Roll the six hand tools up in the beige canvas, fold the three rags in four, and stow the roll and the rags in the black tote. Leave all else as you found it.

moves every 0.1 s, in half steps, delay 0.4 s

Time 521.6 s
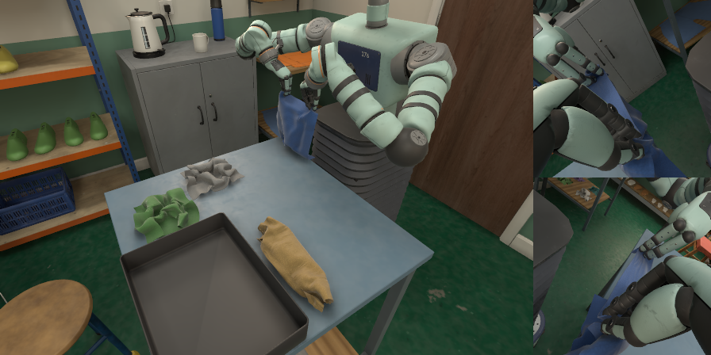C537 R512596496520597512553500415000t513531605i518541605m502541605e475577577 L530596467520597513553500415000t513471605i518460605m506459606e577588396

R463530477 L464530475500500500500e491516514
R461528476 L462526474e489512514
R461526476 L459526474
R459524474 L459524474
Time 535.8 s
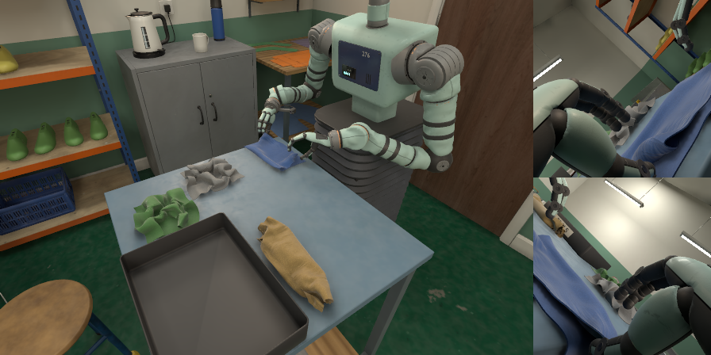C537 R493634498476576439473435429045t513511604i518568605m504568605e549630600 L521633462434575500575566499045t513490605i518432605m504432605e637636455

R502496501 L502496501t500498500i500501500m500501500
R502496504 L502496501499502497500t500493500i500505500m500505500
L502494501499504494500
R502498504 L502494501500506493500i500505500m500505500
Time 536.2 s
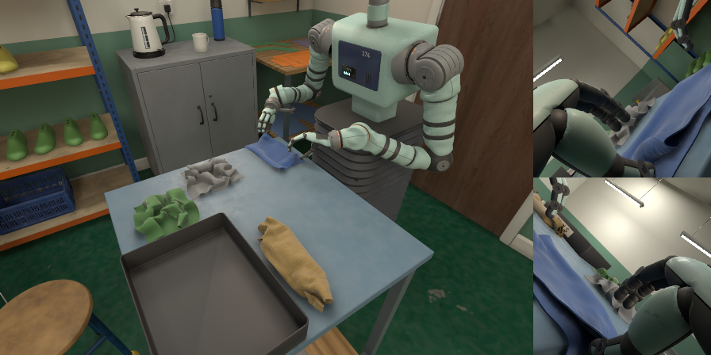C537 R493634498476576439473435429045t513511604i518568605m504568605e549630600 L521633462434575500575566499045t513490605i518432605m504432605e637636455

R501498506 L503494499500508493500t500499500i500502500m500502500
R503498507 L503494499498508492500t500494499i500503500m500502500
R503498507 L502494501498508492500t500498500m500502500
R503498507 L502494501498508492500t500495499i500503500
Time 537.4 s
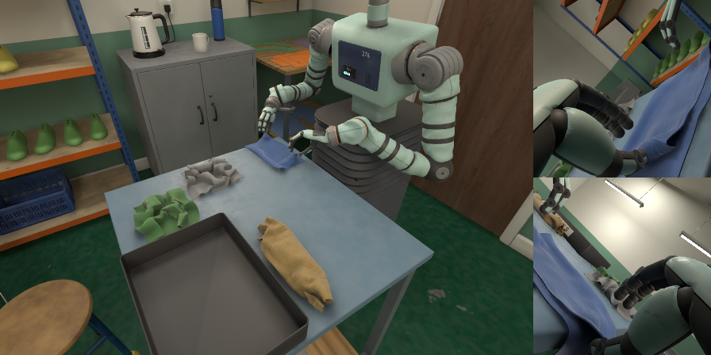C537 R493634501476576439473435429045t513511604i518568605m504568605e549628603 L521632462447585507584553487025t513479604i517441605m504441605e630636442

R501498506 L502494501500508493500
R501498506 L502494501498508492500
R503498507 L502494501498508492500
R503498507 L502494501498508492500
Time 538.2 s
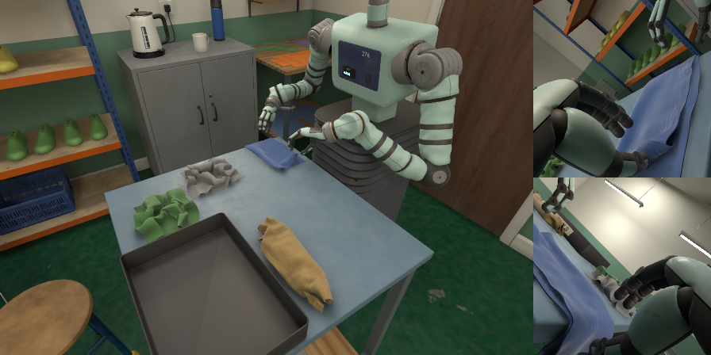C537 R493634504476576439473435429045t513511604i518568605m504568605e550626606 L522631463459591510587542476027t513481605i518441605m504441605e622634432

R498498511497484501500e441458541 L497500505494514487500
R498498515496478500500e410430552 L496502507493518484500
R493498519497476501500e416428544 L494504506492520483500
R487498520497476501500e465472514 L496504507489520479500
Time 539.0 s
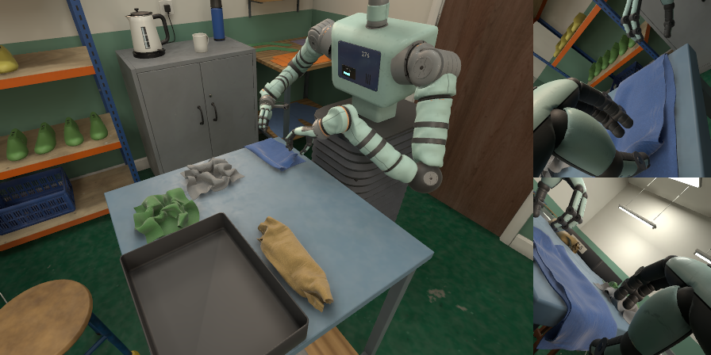C537 R492635508488574434487433427045t513511604i518568605m504568605e531611619 L521632464479597509587522456027t513481605i518441605m504441605e609628420

R498498503498488499500 L499500502497508493500
hold
R502496501
hold
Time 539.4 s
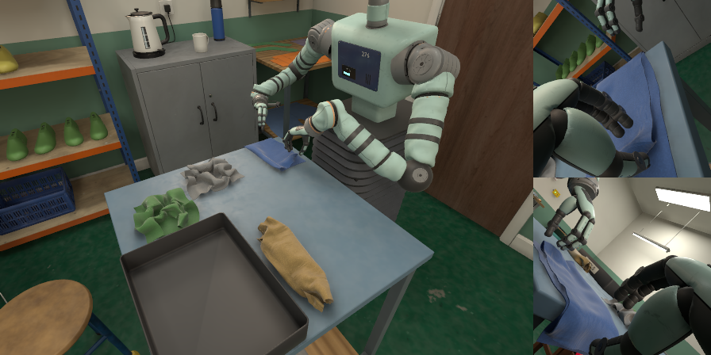C537 R491634511500571430500430429045t513511604i518568605m504568605e532614617 L520634465493600504582508443027t513481605i518440605m504441605e598623414

hold
hold
hold
R503498499
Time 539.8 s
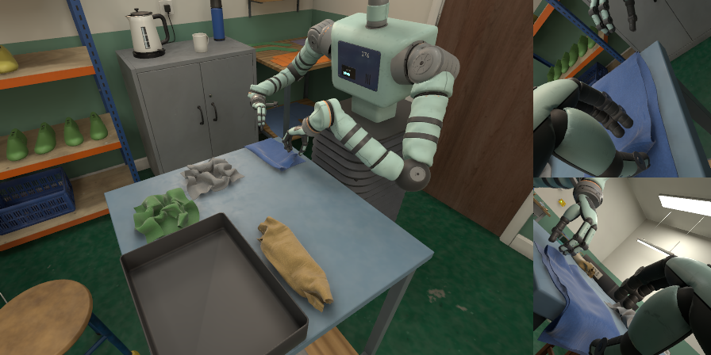C537 R490634512503571429502429429045t513511604i518568605m504568605e530614616 L520634465495600503581506441027t513481605i518440605m504441605e596621413

hold
R503498499
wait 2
R501496498499496502500 L502500501
R498496499499494502500 L502500501499500497500
R498498499500492500500 L502500501
R498498499500492500500
R498496499500492500500 L503500499
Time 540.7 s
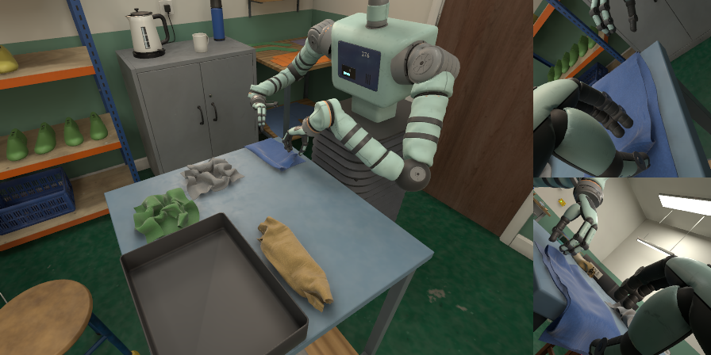C537 R490634512503571429503429429045t513511604i518568605m504568605e530614616 L520634465495600503581506442027t513481605i518440605m504441605e596621413

R499496497500492500500 L503500499
R498498496500494500500 L503500499
R497496498500494500500 L502500501
R498496499500492500500 L502500501
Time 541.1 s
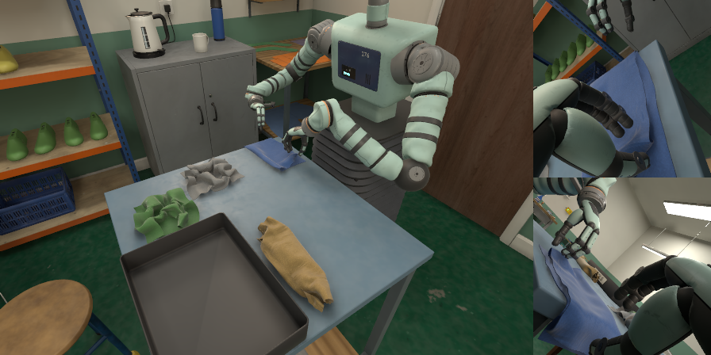C537 R490634511507571429507429430045t513511604i518568605m504568605e528614615 L520635466496600503581505442027t513481605i518440605m504441605e595621413

R498498499502492501500 L502500501
R498498499502492501500 L503500499
R499496497500492500500 L503500499
R499496497500492500500
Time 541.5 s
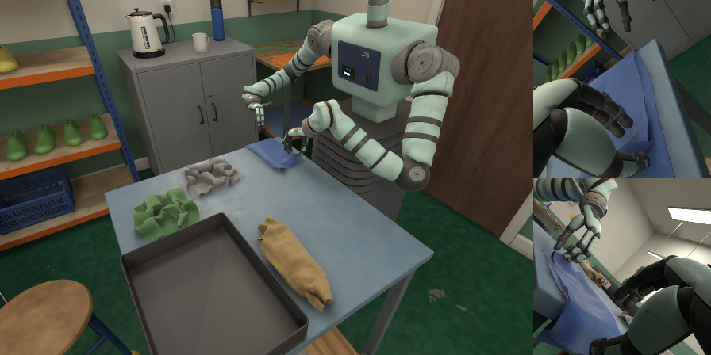C537 R489634511511570430511429430045t513511604i518568605m504568605e525614613 L520635466496600503581505442027t513481605i518440605m504441605e596621413

R498498499500494500500 L502500501
R497496498500494500500
R498496496500492500500 L503500499
R499498497500492500500 L503500499
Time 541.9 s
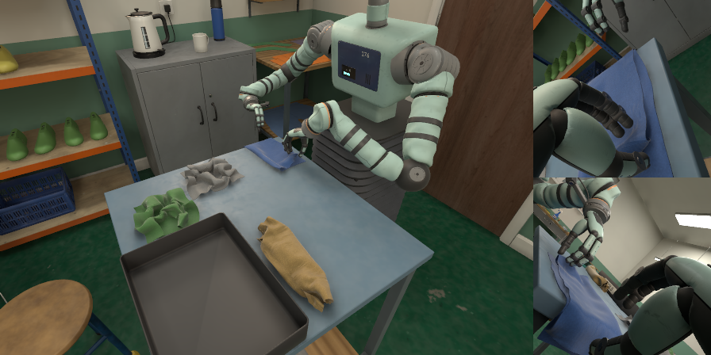C537 R488634511516571431516429431045t513511604i518568605m504568605e521614611 L520636466496600503581505442027t513481605i518440605m504441605e596622414

R499496497499492502500
R498496499500492500500 L502500501
R498498499500492500500
R498498496500494500500 L503500499
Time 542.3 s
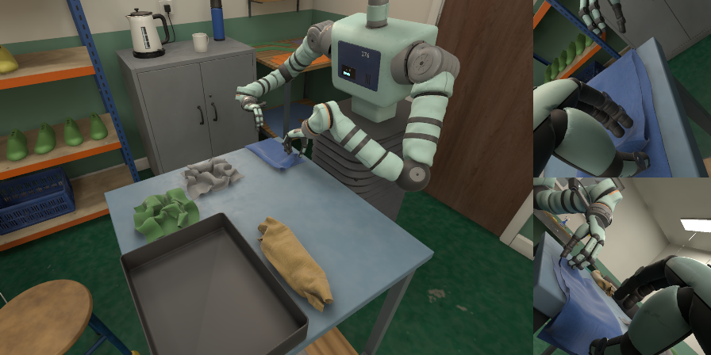C537 R488634510519571432519429432045t513511604i518568605m504568605e519614610 L520636466496600503581505442027t513481605i518440605m504441605e596622414

R498496496500494500500 L503500499
R499496497502492501500 L502500501
R498496499502492501500 L502500501
R498496499500492500500 L503500499
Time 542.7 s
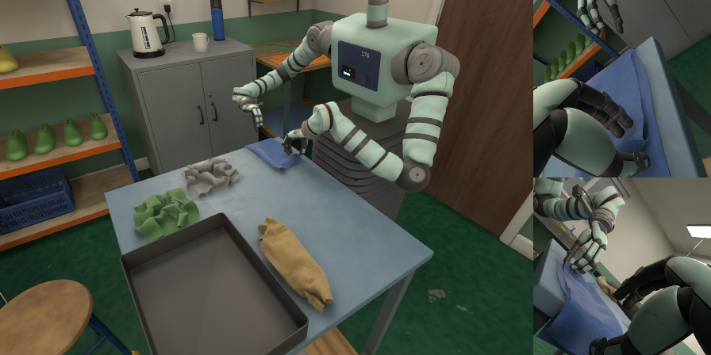C537 R487634510523570433523429433045t513511604i518568605m504568605e516614608 L520637466496600503581505441027t513481605i518440605m504441605e596622414

R499496497500492500500 L503500499
R499498497500494500500
R497498498500494500500 L502500501
R498496499500492500500
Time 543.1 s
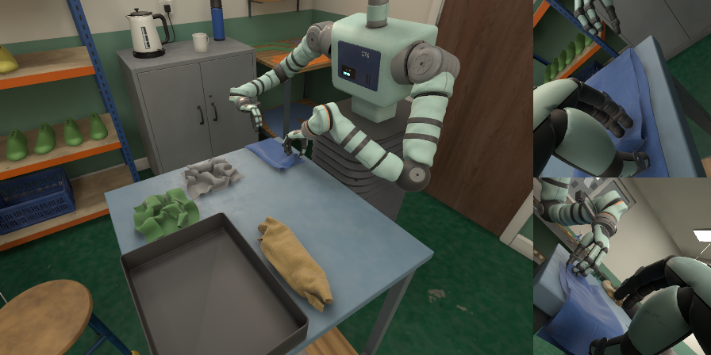C537 R486634509527571435527429434045t513511604i518568605m504568605e513613607 L520638466496600503581505441027t513481605i518440605m504441605e597622414

R499496497 L503500499
R501496498500496500500
hold
hold
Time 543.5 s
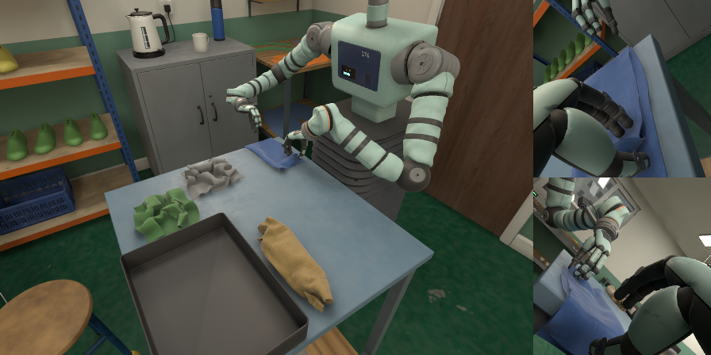C537 R485634509531571436530429436045t513511604i518568605m504568605e510613604 L520638466496600503581505442027t513481605i518440605m504441605e597623414

L499496502t500496500i500502500m500503500
L498494503t500494500i500504500m500505500
L498496503t500494500m500505500
L498496503t500495500i500504500m500505500
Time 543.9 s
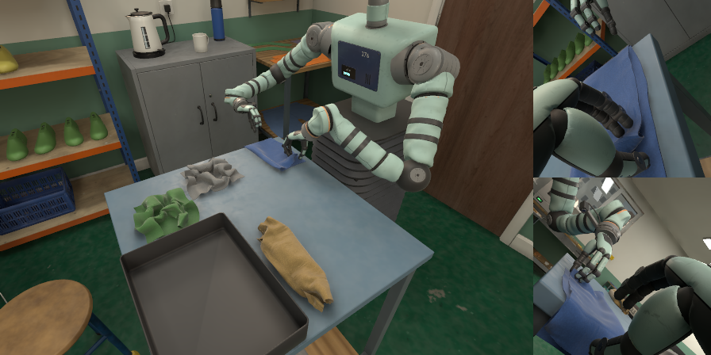C537 R485634509533570437532429437045t513511604i518568605m504568605e509613603 L520639466496600503581505442027t513481605i518440605m504441605e597623415

L498496503t500496500i500504500m500505500
L498498503t500496500i500504500m500505500
L499498502t500495500i500504500m500505500
L499496502t500495500i500504500m500505500
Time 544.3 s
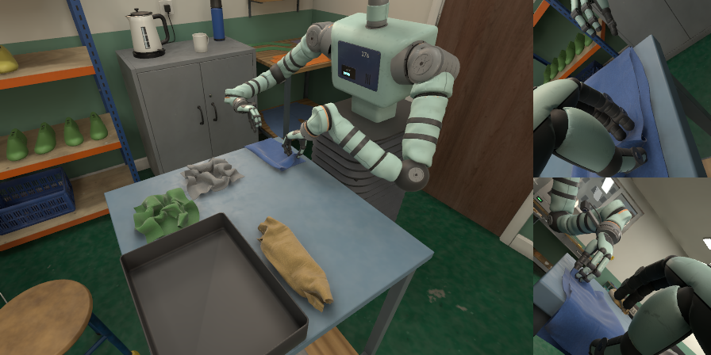C537 R485634509533571437532429437045t513511604i518568605m504568605e509613603 L519638466496600503581505441017t513475605i518444605m504446605e596623415

L499496502t500495500i500504500m500505500
Lt500495500i500504500m500506500
Lt499494499i500504500m500506499
Lt499493499i500505500m500507499
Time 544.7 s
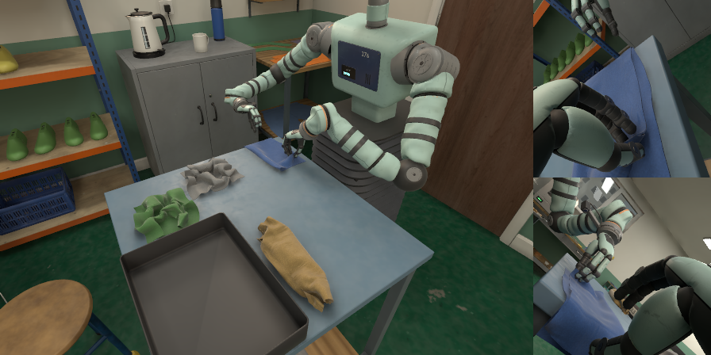C537 R485634509533571437532429437045t513511604i518568605m504568605e509613603 L518638467496600503581505442007t513470605i518449605m504452606e595623415

Lt500493499i500505500m500506499
Lt500498499i500506499
Li500507498m500503498
Li500507498
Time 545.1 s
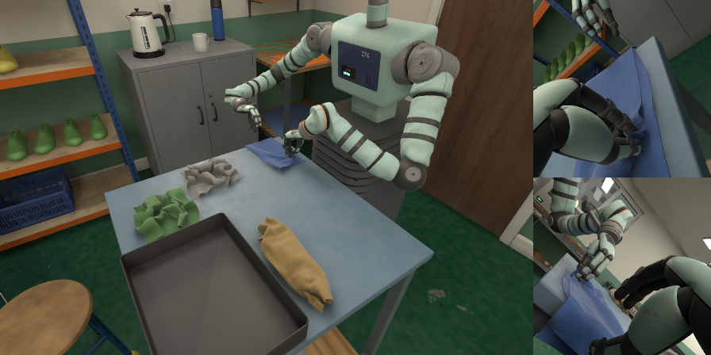C537 R485634509533571437532429437045t513511604i518568605m504568605e509613603 L518638467496600503581505441000t513467605i518453606m504457606e595623415

Lt500488497i499505498m500504498
Lt501480494i498509496m500506497
Lt502473490i498513494m501509496
Lt503474489m501509495
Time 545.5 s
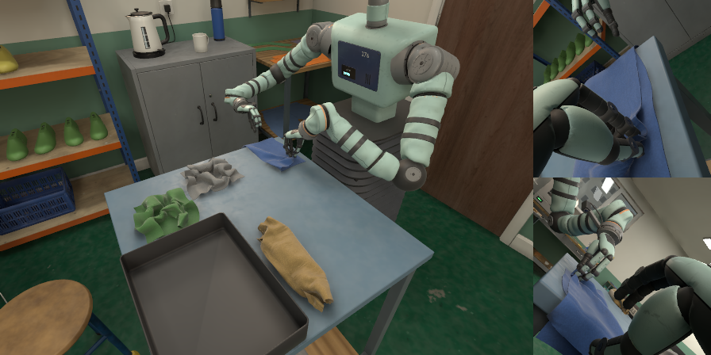C537 R485634509533571437532429437045t513511604i518568605m504568605e509613603 L518638467496600503581505441000t513469606i518457606m504459606e595623415

Li499515493
hold
hold
hold
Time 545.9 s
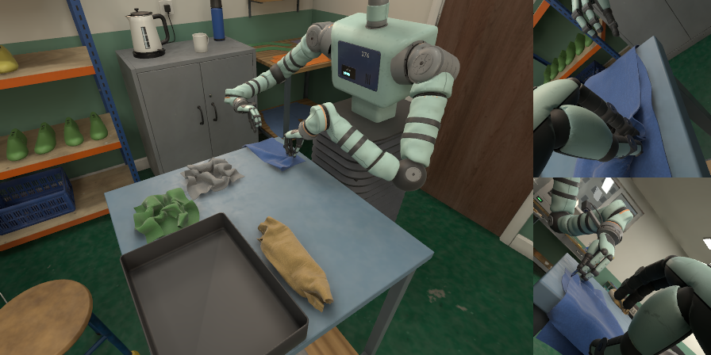C537 R485634509533571437532429437045t513511604i518568605m504568605e509613603 L518638467496600503581505442000t513467606i517456606m506458607e595623415

L504490500497504498500
L507484500494506494500i495513494
L507476500490508489500
L509468501488510485500
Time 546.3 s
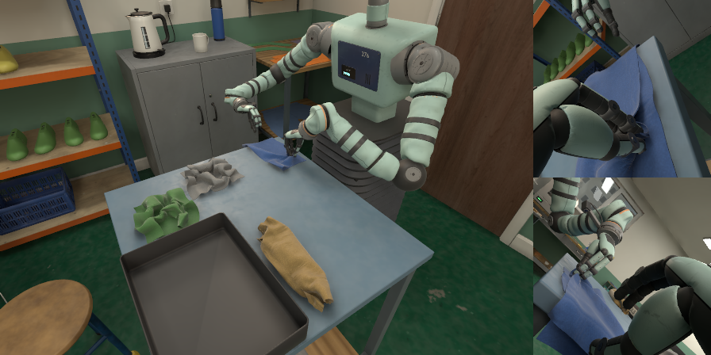C537 R485634509533571437532429437045t513511604i518568605m504568605e509613603 L518638467496600503581505442000t516467606i522457606m507459606e595623415

L511466502488510485500
L509468501488510485500
L506476501491508487500
L506482501494506491500
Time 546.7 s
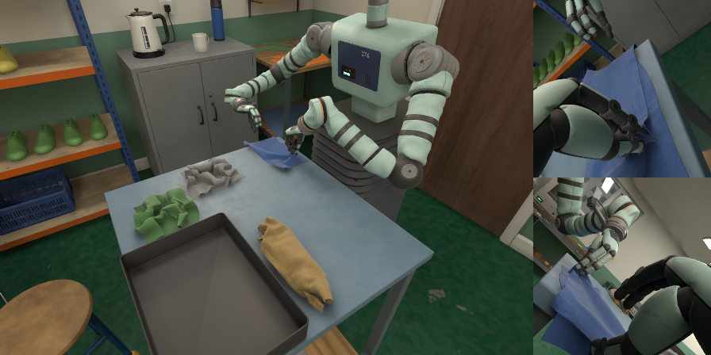C537 R485634509533571437532429437045t513511604i518568605m504568605e509613603 L519634467502600497578497437000t516467606i523458605m507459606e590619413

hold
L503494499
hold
hold
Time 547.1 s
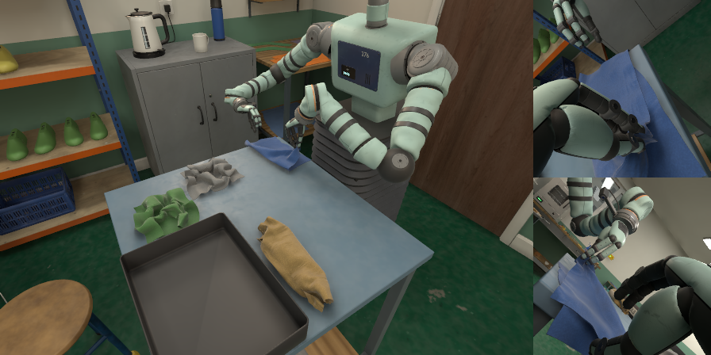C537 R485634509533570437532429437045t513511604i518568605m504568605e509613603 L520629467512599489573484433000t516466606i523458605m507459606e580610408

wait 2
R509502496501500503500t500502500i500499500m500499500
R519506496503498502500t500505500i500495500m500495500
R530510493505498503500t500505500
R536514492505496503500t500505500i500495500m500495500
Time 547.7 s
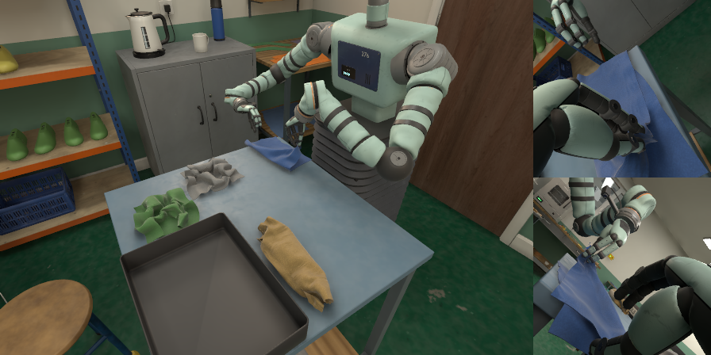C537 R485634509533571437532429437045t513511604i518568605m504568605e509613603 L521628467513598488572483433000t516466606i523458605m507459606e579608408

R539516491505496503500t500504500i500495500m500495500
R540516489505496503500t500504500i500496500
R535514489505496503500i500498500m500499500e500500500
R530510490505496503500t501512498i500493499m500496499e497498498
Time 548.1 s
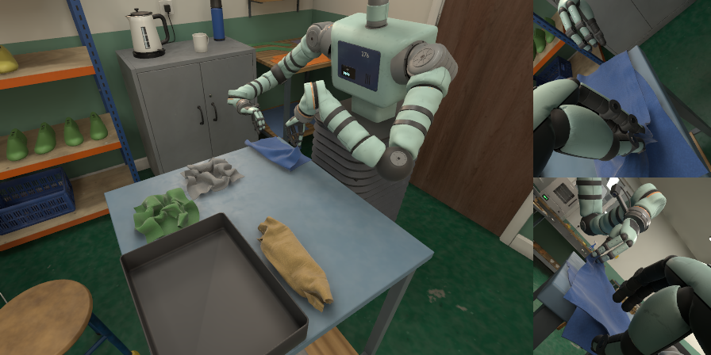C537 R490637508532573439534431436036t513515605i518563605m504563605e510613604 L521628467513598488572483433000t516466606i523458605m507459606e579608408

R524504489t500502500i500498500m500499500
R516500489t500499500i500501500
R513498487
R511496486
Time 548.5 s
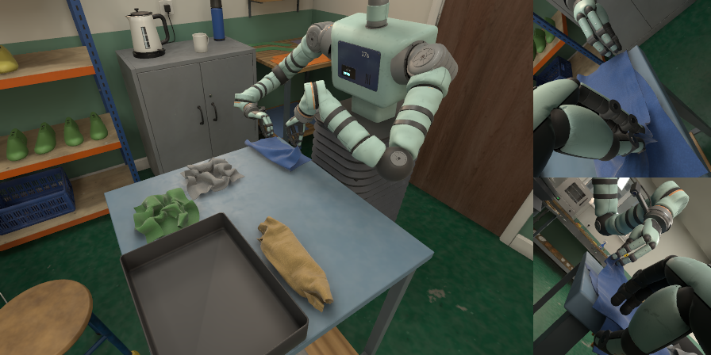C537 R497641506532576443537435434027t513519605i518559605m504559605e512614604 L521628467512599488572483433000t516466606i523458605m507459606e579608408

R510496488
R510496488
hold
hold
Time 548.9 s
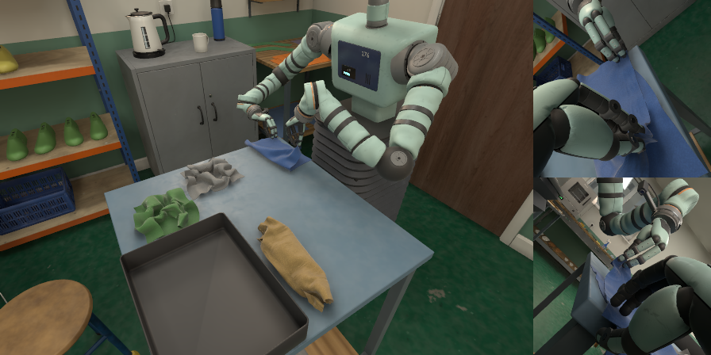C537 R500641503532576444538435434025t513521604i518558605m504558605e512615603 L521628467513599488572483433000t516466606i523458605m507459606e579608408

hold
R503492499
R503488499
R501486498
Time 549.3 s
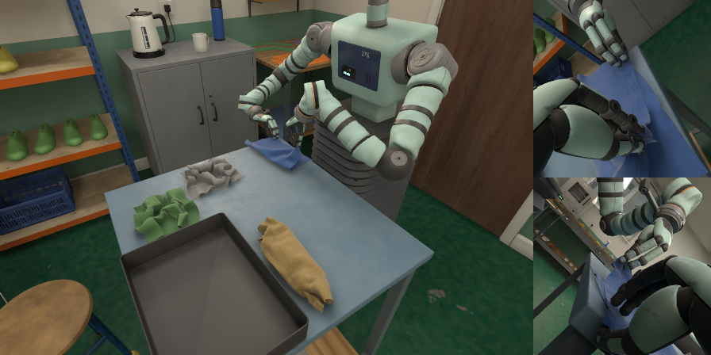C537 R502641501532576444538435434026t513520604i518559605m504558605e512616602 L521628467512599488572483433000t516466606i523458605m507459606e579608408

R502486497
hold
hold
hold
R502496501t499500500i500499500m500498500
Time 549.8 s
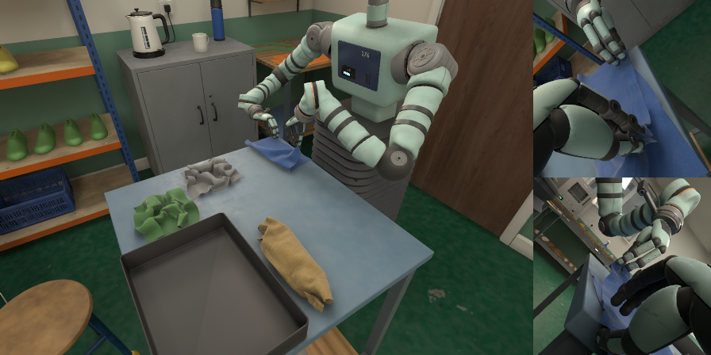C537 R502640501532576444538435434026t513520604i518559605m504558605e511616602 L521628467512599488572483433000t516466606i523458605m507459606e579608408

R501496503t499500500i500496500m500495500
R500496504t500500501
R500496504t501500500i500496500m500495500
R501498503i500496500m500495500
R501498503i500496500m500495500
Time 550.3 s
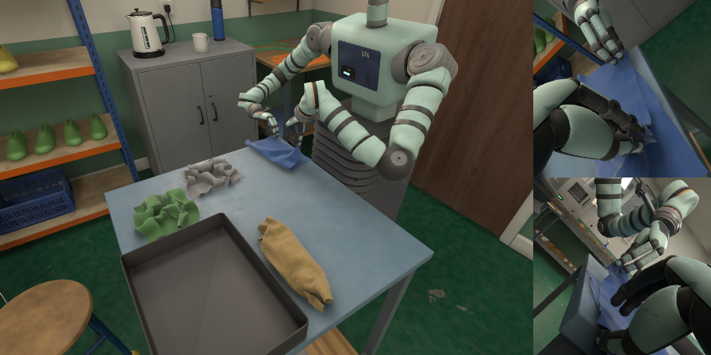C537 R502639501532576444538435434026t513520604i518558605m504557605e511615602 L521628467512599488572483433000t516466606i523458605m507459606e579608408

Ri500495500m500495500
R502496501i500495500m500495500
Ri500495500m500495500
Ri500495500m500495500
